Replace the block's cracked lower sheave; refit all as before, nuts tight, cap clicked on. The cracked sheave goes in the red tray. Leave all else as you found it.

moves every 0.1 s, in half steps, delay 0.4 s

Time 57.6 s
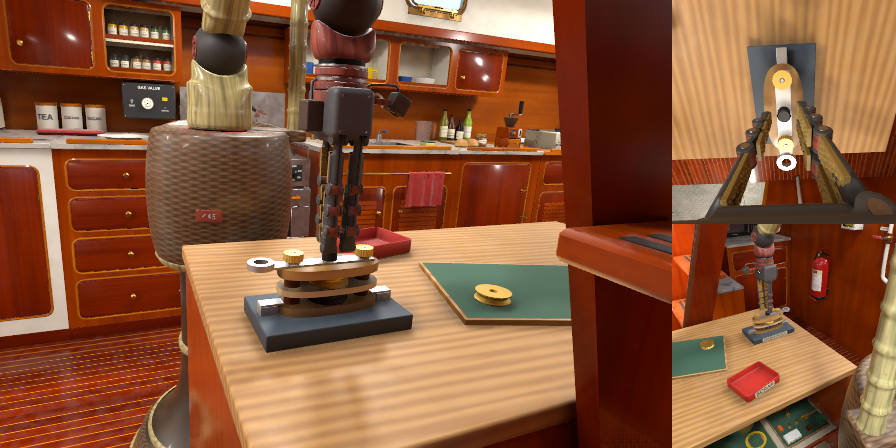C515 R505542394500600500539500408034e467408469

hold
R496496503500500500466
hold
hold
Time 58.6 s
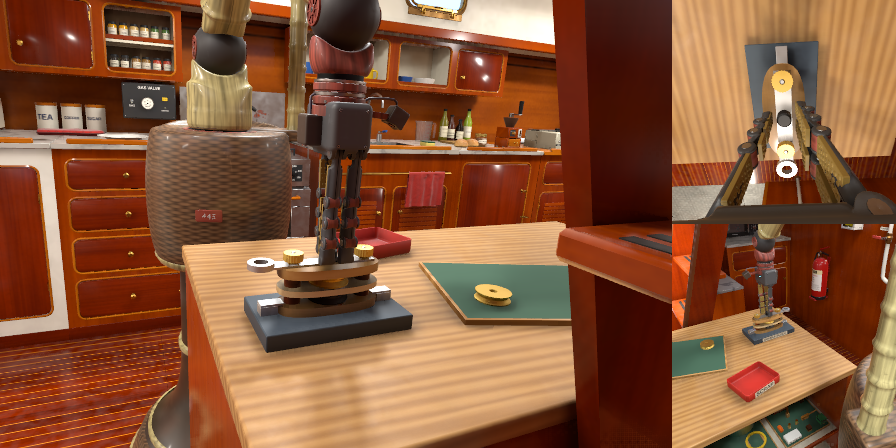C515 R504546394500600500539500408028e468410467

hold
hold
hold
hold
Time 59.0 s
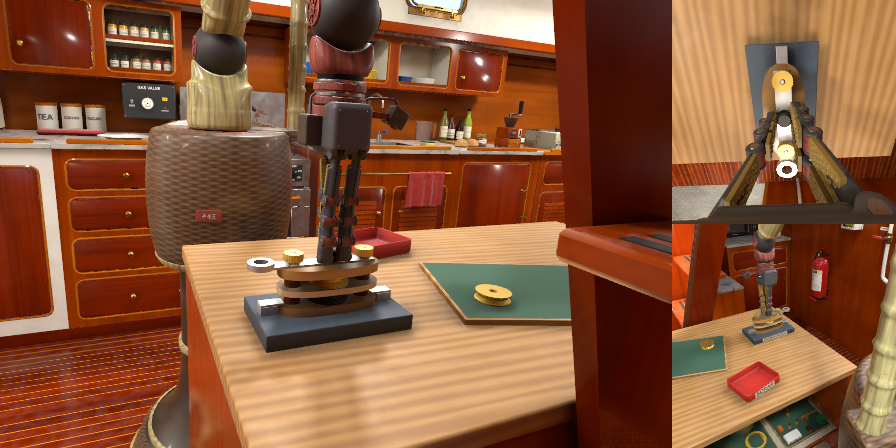C515 R504546394500600500539500408018e468410467

R498494502
hold
R497492504
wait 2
R497480504
R497466504
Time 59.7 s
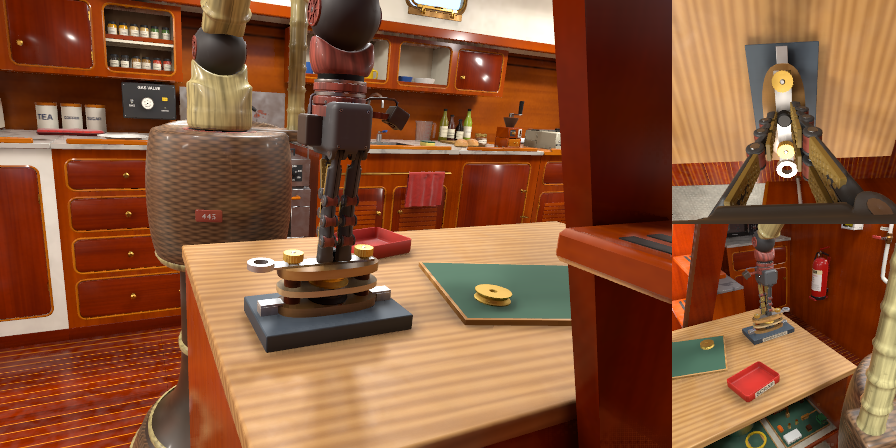C515 R504546394499600500539500408017e468410467

R498454502
R497464504
R498482500
hold
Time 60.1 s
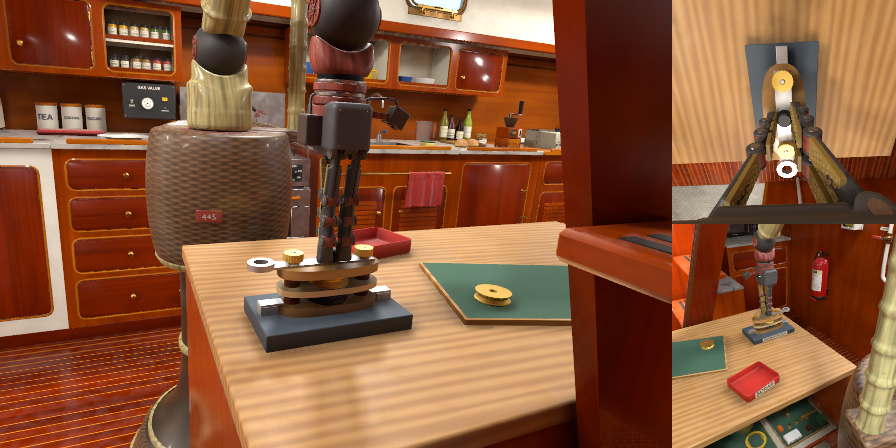C515 R504545394500600500539500408017e468410468

hold
hold
R504486528500514500500
R511480555500530500500
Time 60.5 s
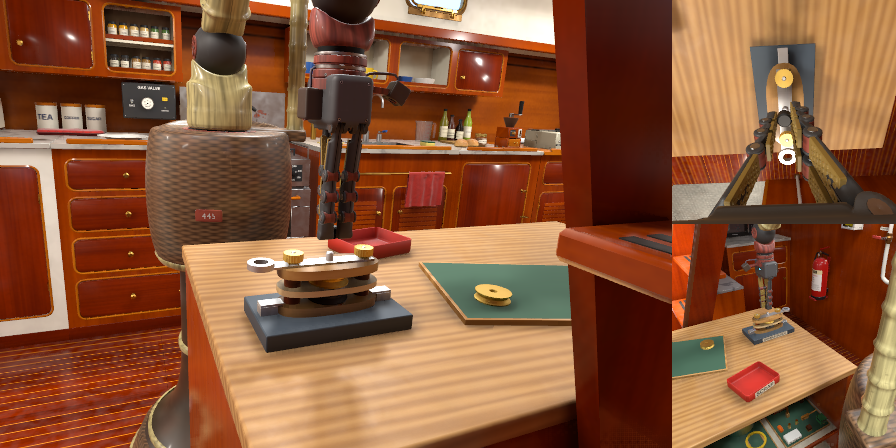C515 R504538394500600500539500408017e467406470

R522482586498544500500
R528496605500552500500
R529520609500556500500
R525546600502558498500
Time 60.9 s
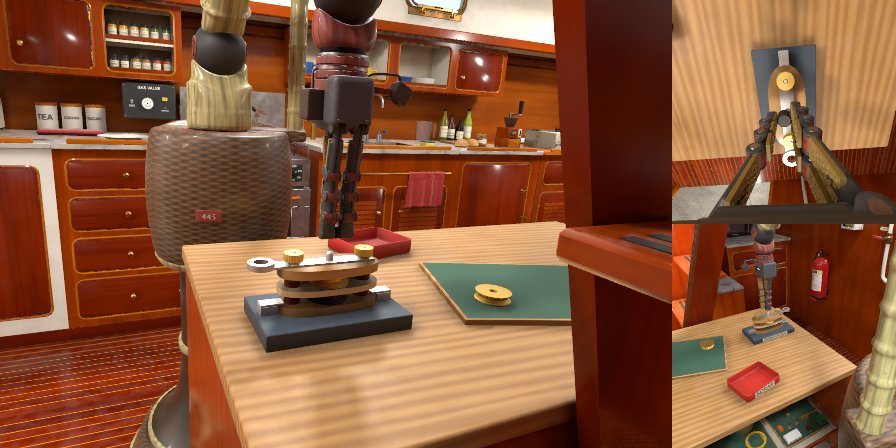C515 R505538397500600500532500405017e467405471

R519572584502558498500
R515588565502558498500
R508596543500556498500
R503590526500552498500
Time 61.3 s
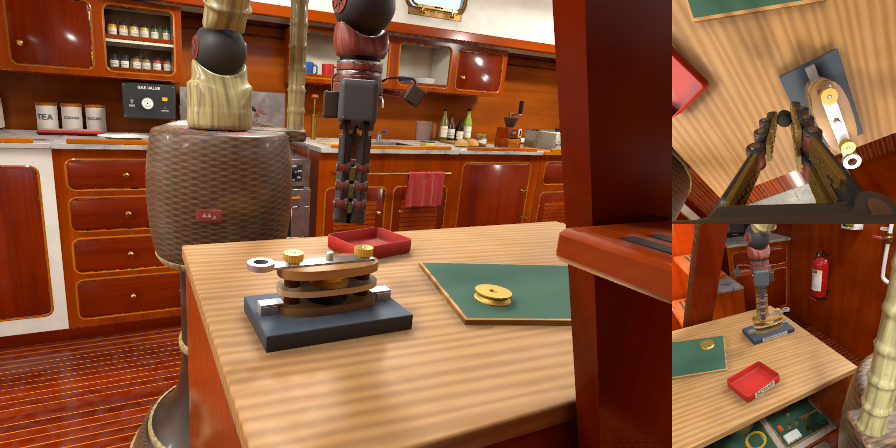C515 R511540418499600499495499400017e470398481

R500562512500534498500
R499534506498516498500
R498514502498506500500
R497508504500502500516
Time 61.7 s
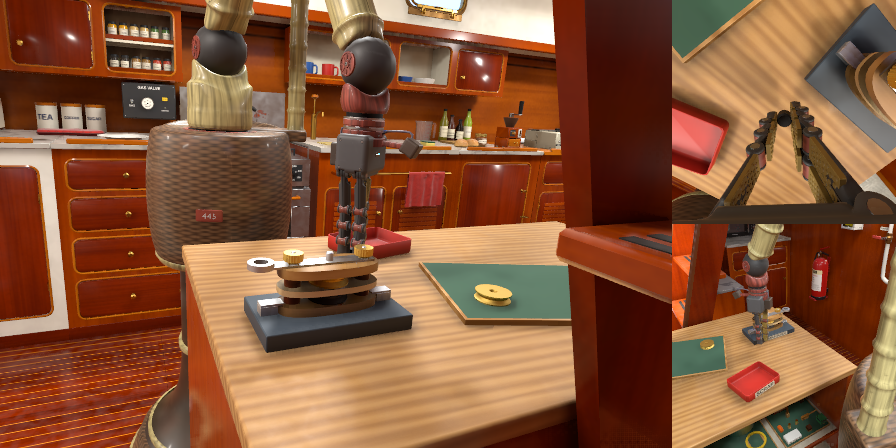C515 R514559430500600500454500411017e477404481

hold
R498498500
hold
hold
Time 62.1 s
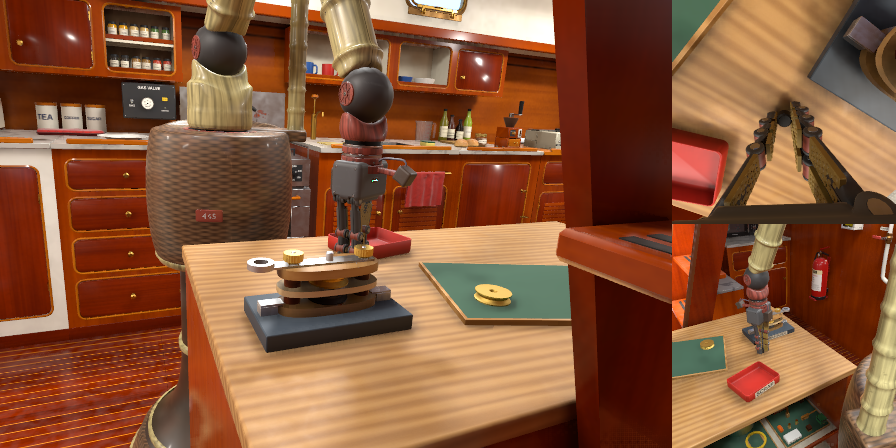C515 R515567431500600500444500417017e480410478

hold
hold
hold
R498484502
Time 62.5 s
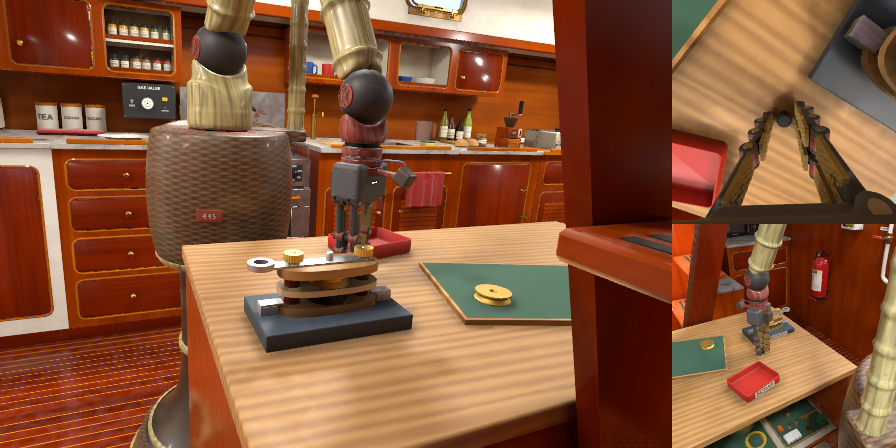C515 R515568431500600500444500417033e480411478

R498472502500500500506
R498458500500502500500
R494450497500504500500
R490426483500510500500
R482406470500516500500
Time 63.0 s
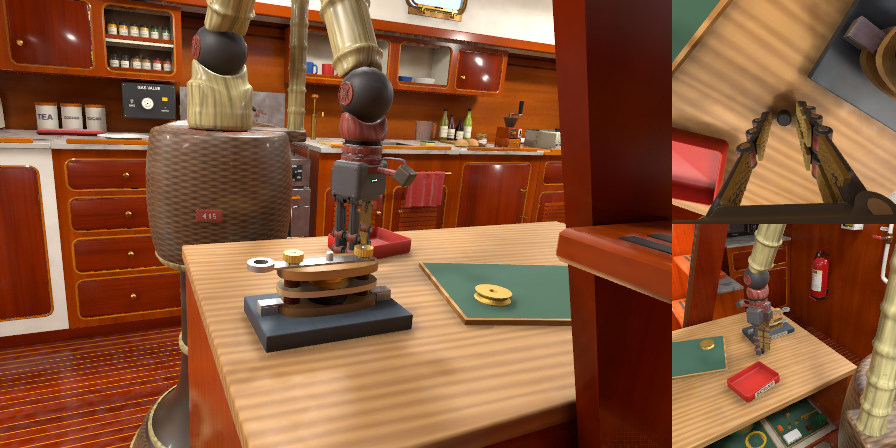C515 R515566431500600500444500417034e479410478

R471402445500520500500
R458414429500520500500
R452434414500520500500
R449452404500520502500
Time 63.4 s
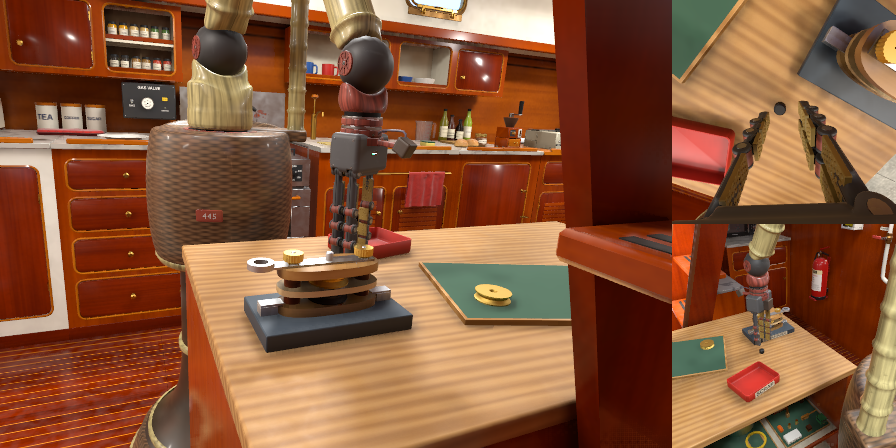C515 R513554428500600500440500420040e476404481

R446472398500520502500
R446490400500518500500
R452512416500518500500
R461528435498516500500
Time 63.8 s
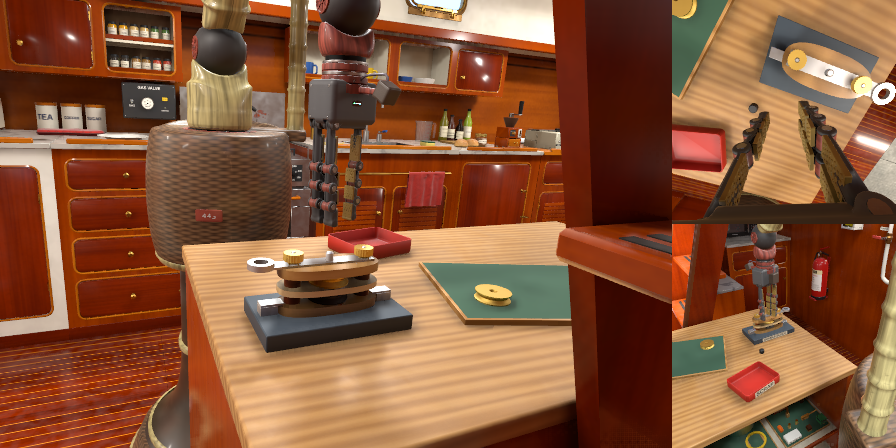C515 R505537413500600500428500430040e467397481

R477532463498510500500
R490526487
R498520502
R499512504496500501477
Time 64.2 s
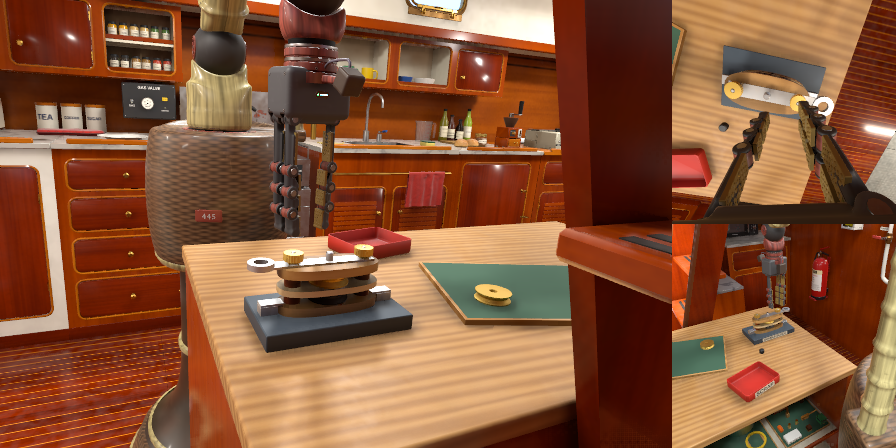C515 R495538392500600501419501441040e462404471

R499506504
hold
R498496502500500500500
hold
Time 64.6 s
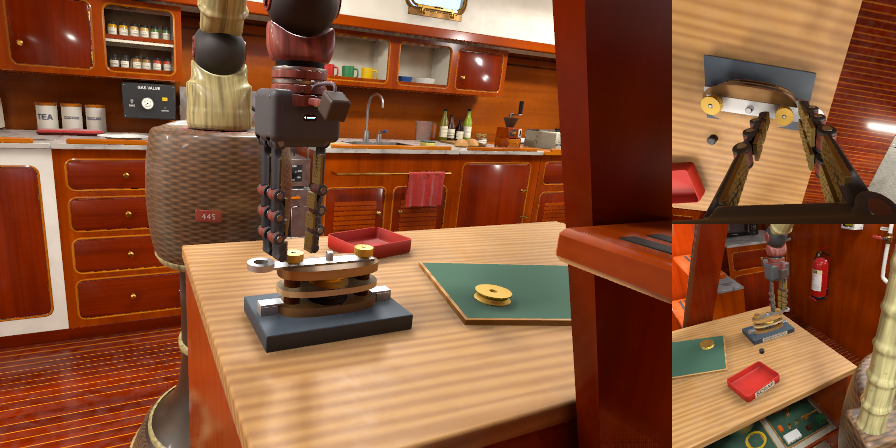C515 R493544389500600501418500443040e461409466

hold
R498496502
hold
hold
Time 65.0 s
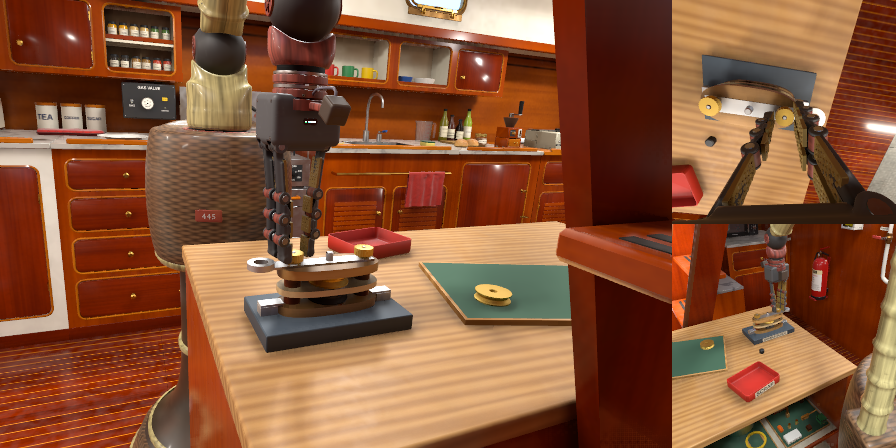C515 R493544389500600500418500443025e462409466

R498496502500500500490
hold
hold
hold
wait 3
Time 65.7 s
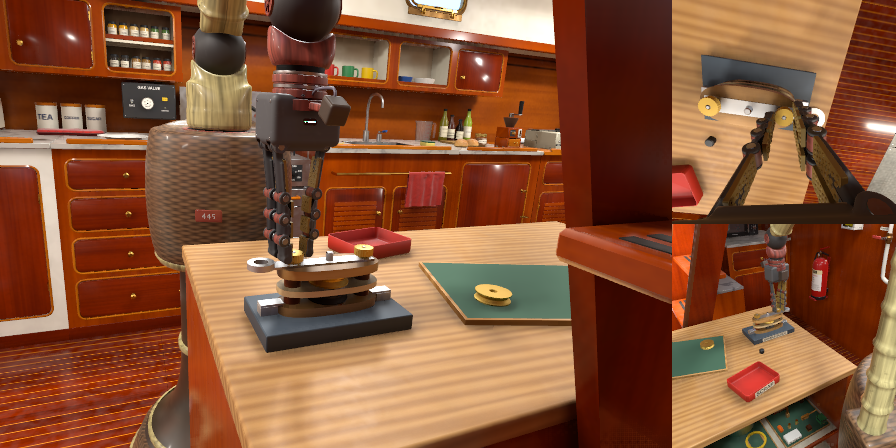C515 R493544389500600500418500443024e462410466

R498496502500450500500
R498496502500400500500
R498496502500380500500
R500496502500378500500
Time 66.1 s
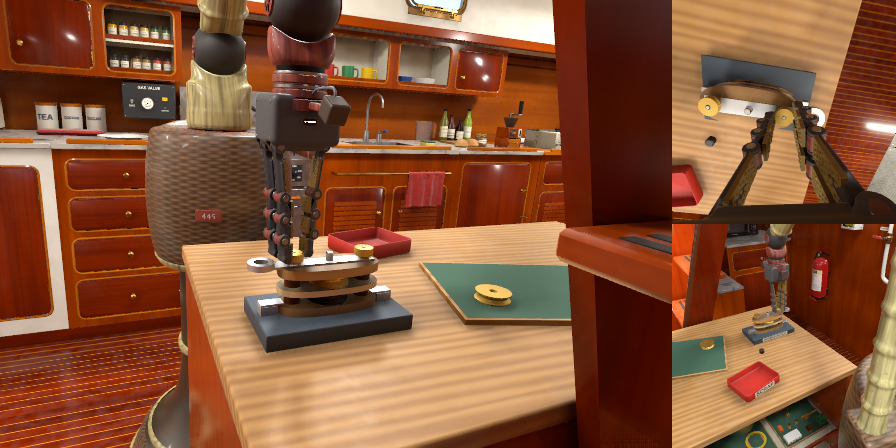C515 R493544389500600500418500443024e462410466

R501496504502378500500
R501496504502376500500
R501496504502376500500
R501496504502378500500
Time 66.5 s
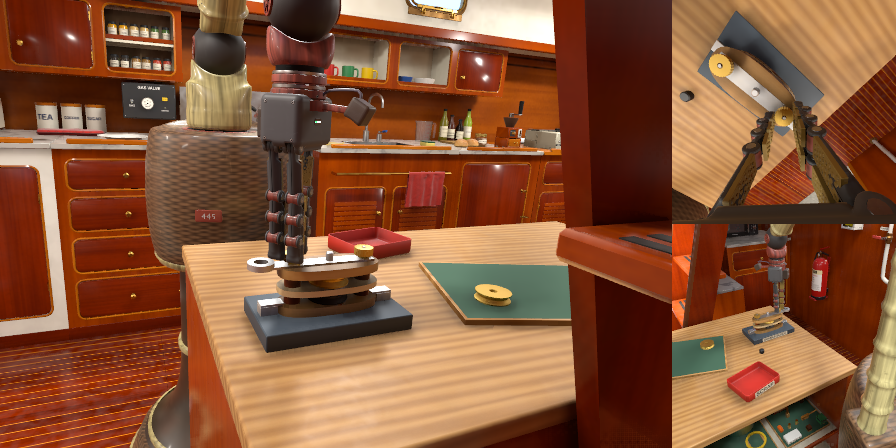C515 R493544389500600500472500404024e461409466

R499496506502378502500
R499496506502378502500
R499496506502378502500
R499496506502378502500
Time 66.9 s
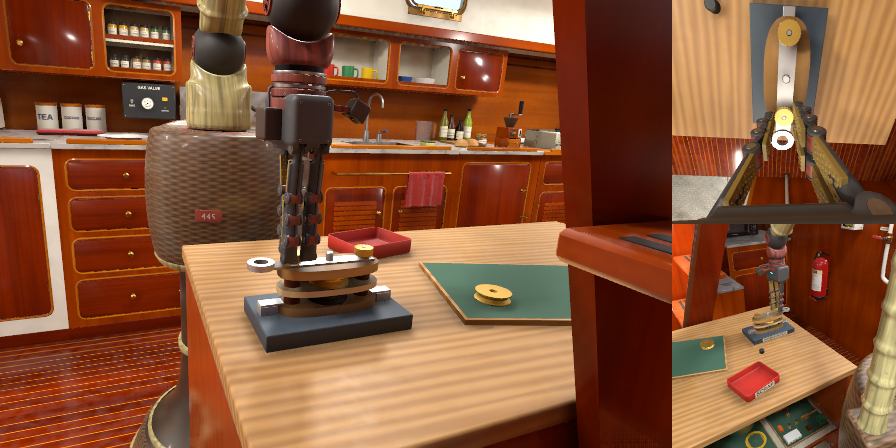C515 R493544388500600499558499418024e461410466

R499496506502376502500
R497496506502376502500
R497496506502378502500
R497496506502378502500
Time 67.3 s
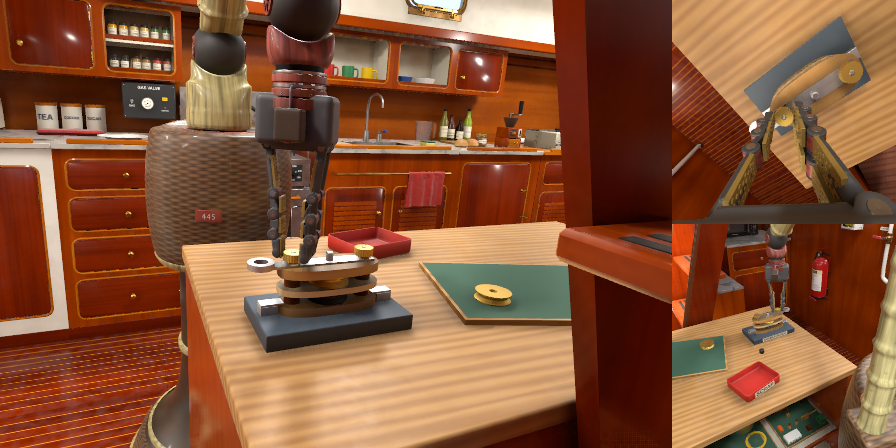C515 R493544388500600499600500494024e461409466

R497496506500378502500
R497496506500378502500
R497496506500378502500
R495496505500378502500
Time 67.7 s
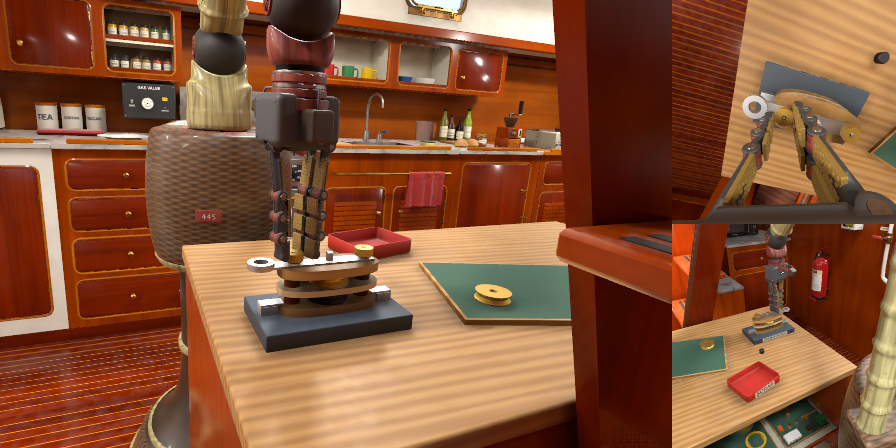C515 R493544388501600500567500574024e461410466

R495496505500376502500
R495496505500376502500
R497496504500378502500
R496496503502378502500
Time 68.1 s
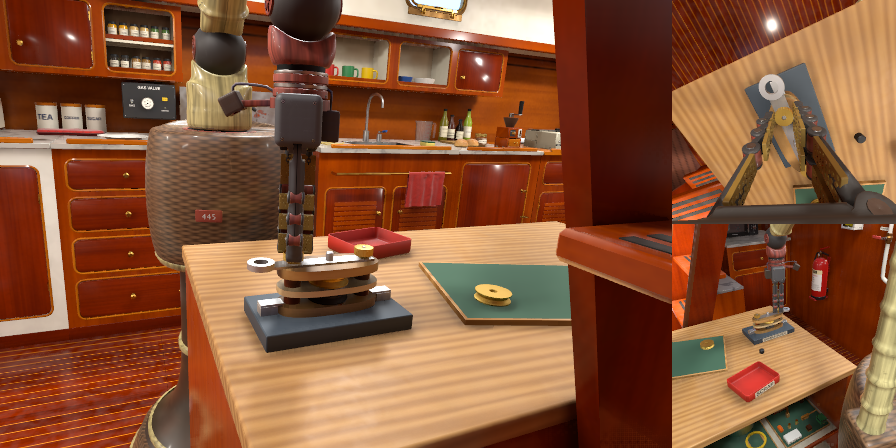C515 R493544389500600500484500599024e461410466

R496496503502378502500
R496496503500386502510
R496496503500428500500
R498496502500474500500
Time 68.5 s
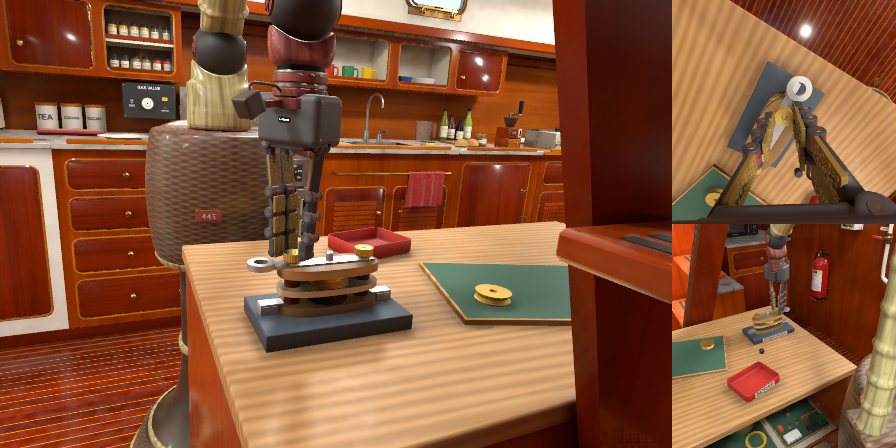C515 R493544389500600499413501548024e461410466

hold
hold
R496496503500500500500
R496496503500508500500
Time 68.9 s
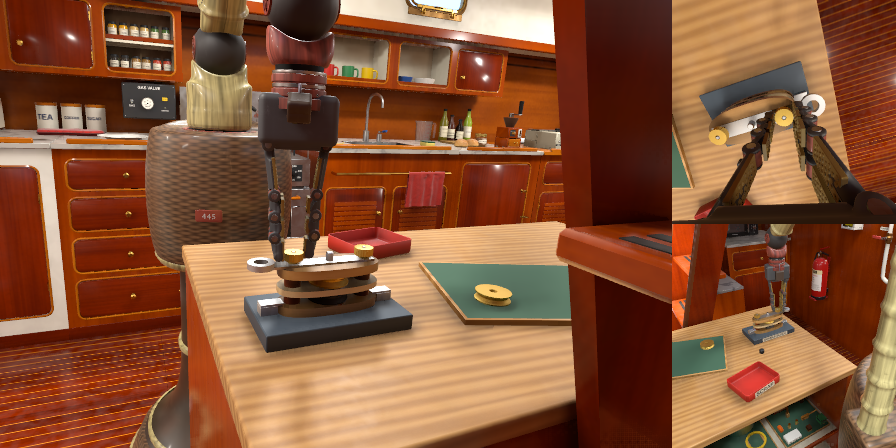C515 R493544389500600500401500485024e461410466

R498496502500550500500
R498496502500594500500
R498496502498616500500
R498496500498622500500
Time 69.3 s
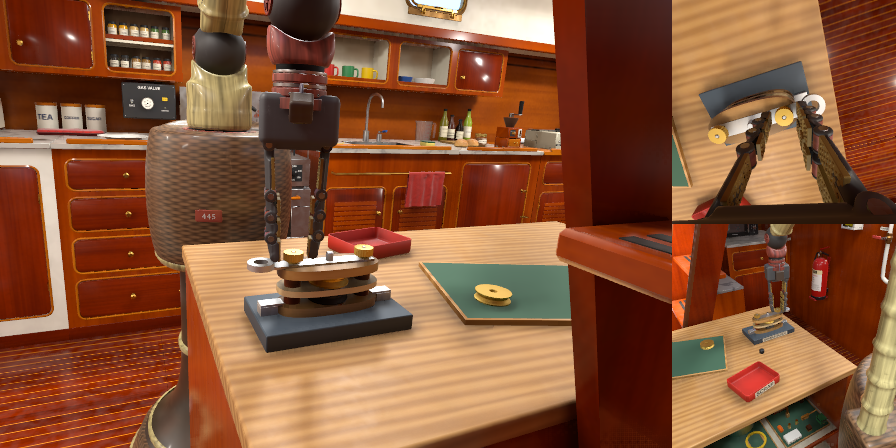C515 R493544389500600500401500485034e461410466

R498496502500622500500
R496498503500622500500
R496498503498622500500
R498496502498622498500
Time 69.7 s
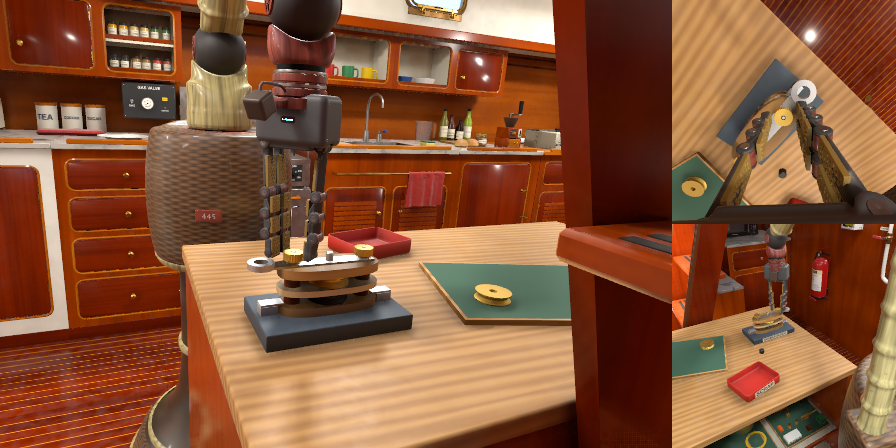C515 R493544389500600500414500551034e461410466

R498496502500622498500
R496496503500622500500
R498496500500622500500
R498496502500620500500
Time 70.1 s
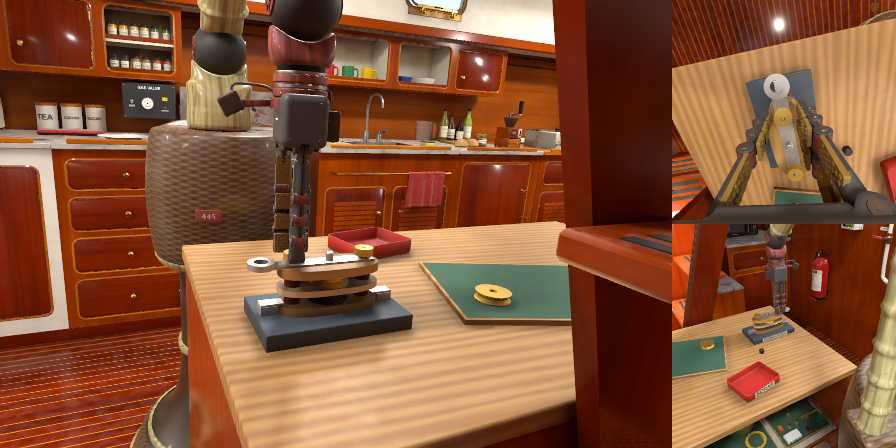C515 R493544389500600500486500599034e461410466

R496496503500620498500
R496496503498622498500
R498496502498622500500
R500496502500622500500
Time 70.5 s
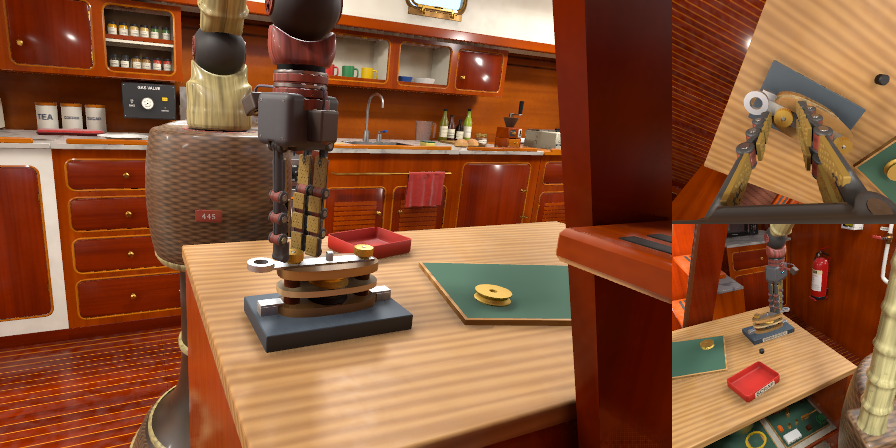C515 R493544389500600500569500573034e461410466

R498496502500622500500
R496496503500622498500
R496496503500622498500
R498494502498622500500
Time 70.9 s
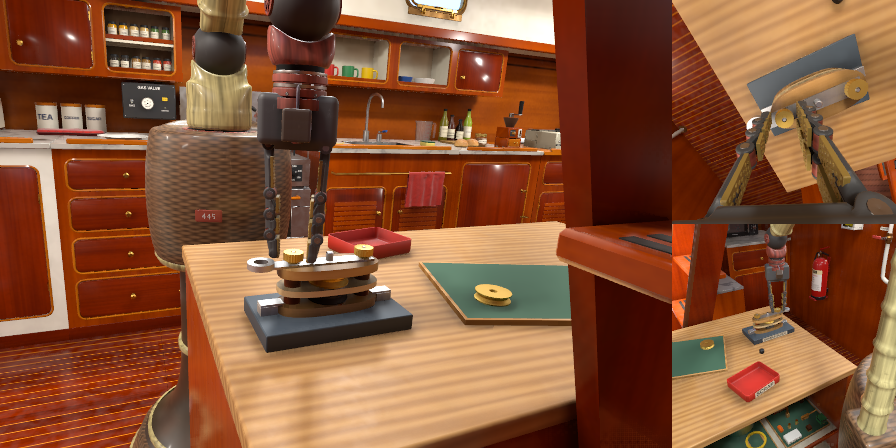C515 R493544389500600500600500492034e461410466

R498496502498622500500
R498496502500622500500
R496496503500622498500
R498496502498620498483
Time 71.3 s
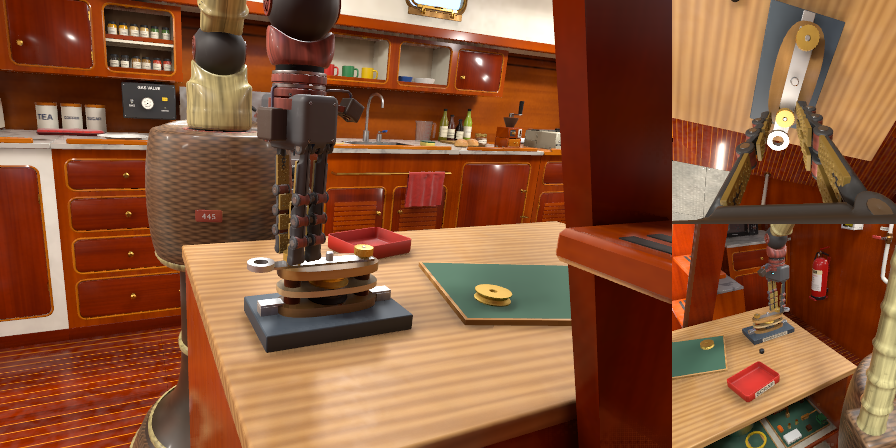C515 R493544389500600500555500417034e461410466

R498496502498620500500
R498496502500614500500
R498496502500572500500
R496498503500528500500
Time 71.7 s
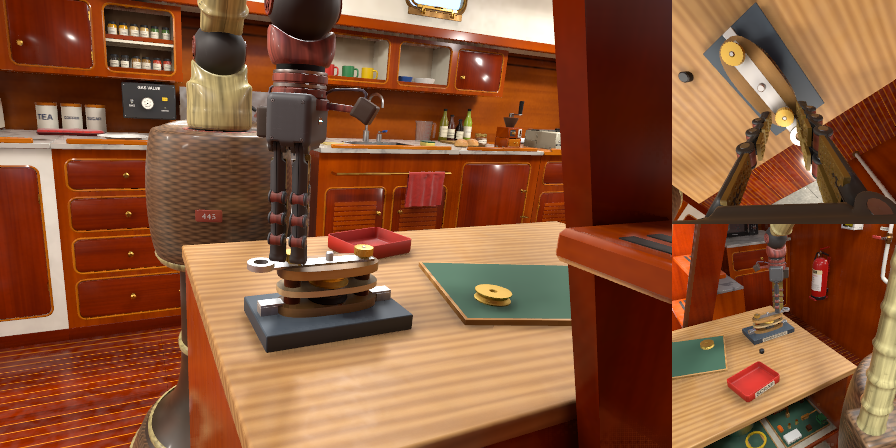C515 R493544389500600500470500405034e461410466

R498496502
hold
hold
hold
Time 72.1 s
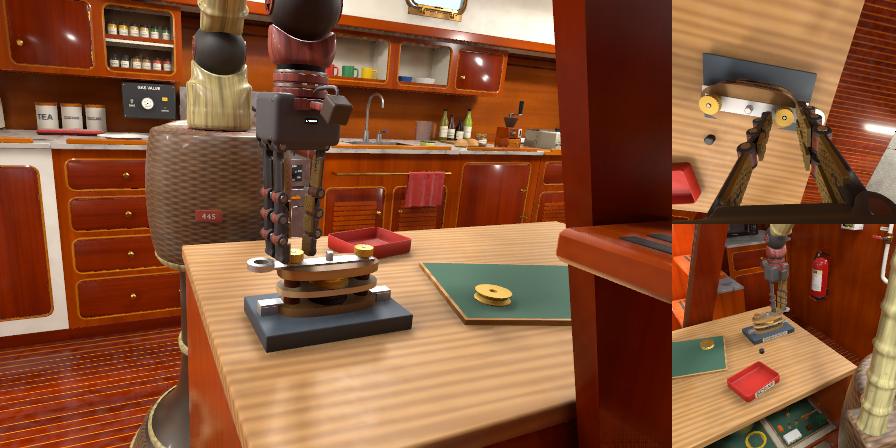C515 R493544389500600500418500443030e461411466

R498496502500450500500
R498496502500400500490
R498496502500378500500
R498496502500378500500
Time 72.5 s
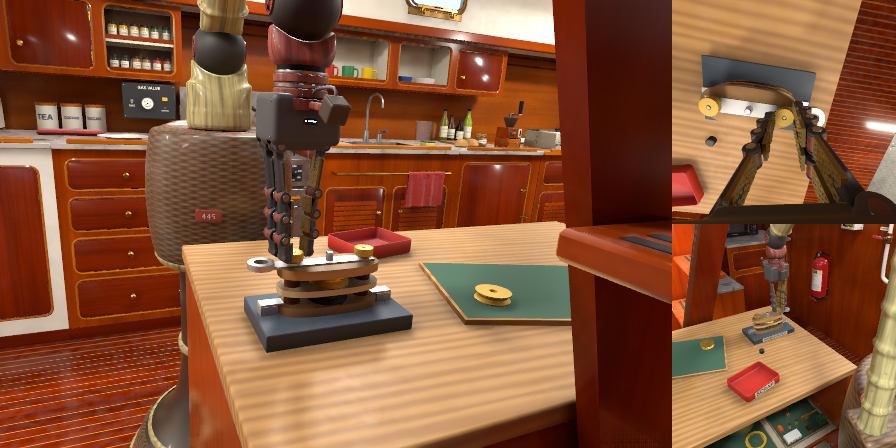C515 R493544389500600500417500443024e461411466

R498496502502378500500
R499496504502378500500
R499496504502378500500
R499496504502378500500
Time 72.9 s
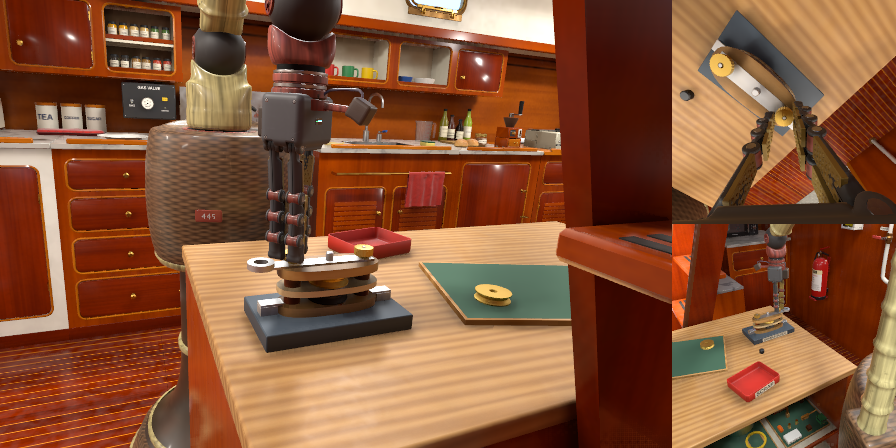C515 R493544389499600500473500404024e461410466

R499496504502378500500
R499496506502378502500
R499496506502378502500
R499496506502378502500
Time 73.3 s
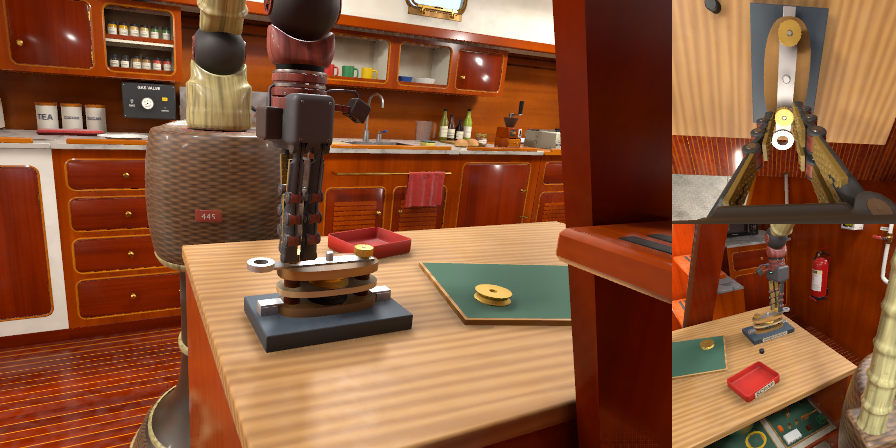C515 R493544388500600499558499419024e461410467

R499496506502378502500
R499496506502380502500
R497496506502380502500
R497496506500378502500
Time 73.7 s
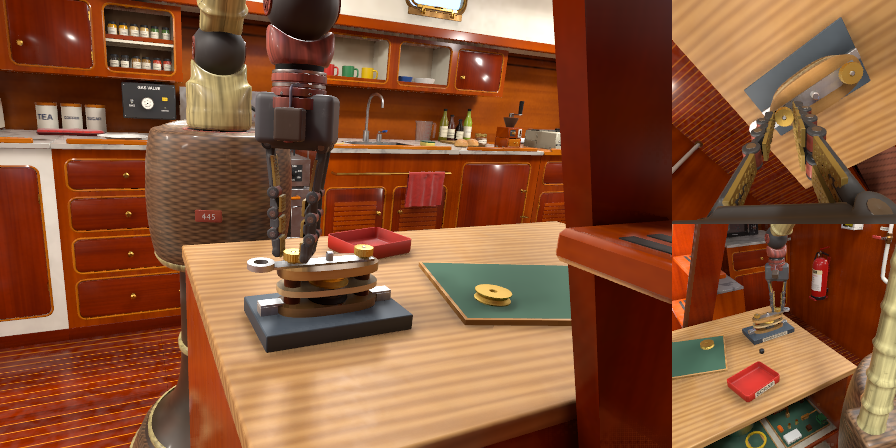C515 R493544388500600499600500495024e461410467

R497496506500378502500
R497496506500378502500
R497496506500378502500
R497496506500378502500
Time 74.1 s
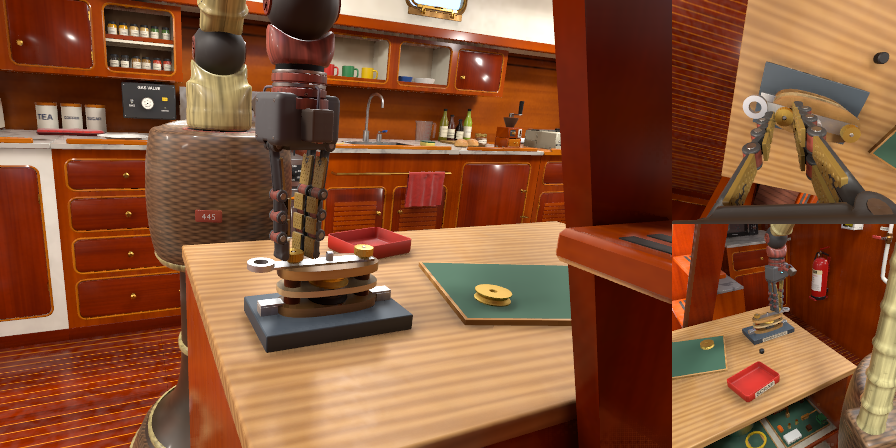C515 R493544388501600500567500574024e461410467

R497496504500378502500
R497496504500378502500
R497496504502378502500
R497496504502378502500
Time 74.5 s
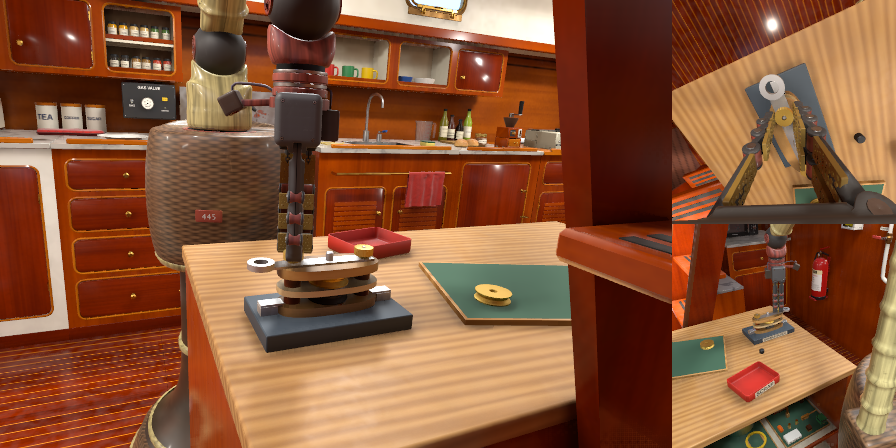C515 R493544388500600500483500599024e461410467

R496496503502378502500
R496496503500386502510
R496496503500428502500
hold
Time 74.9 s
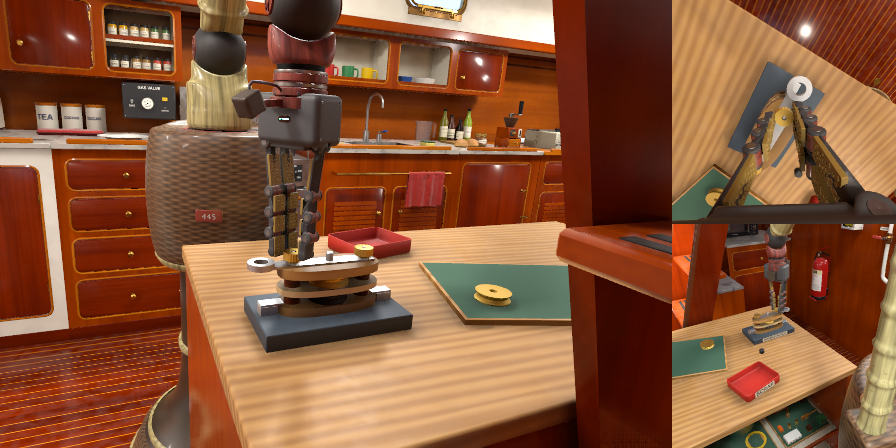C515 R493544389500600500412500548024e461410467

R496496503500496500500
hold
hold
R498496502500508500500
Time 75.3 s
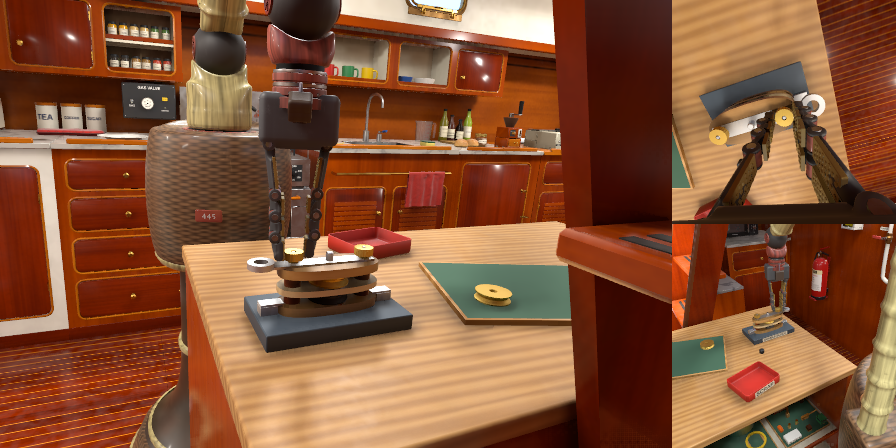C515 R493544389500600500401500485025e461410467

R500496502500550500500
R498496502500596500500
R498496502500618500500
R496496503500622500500
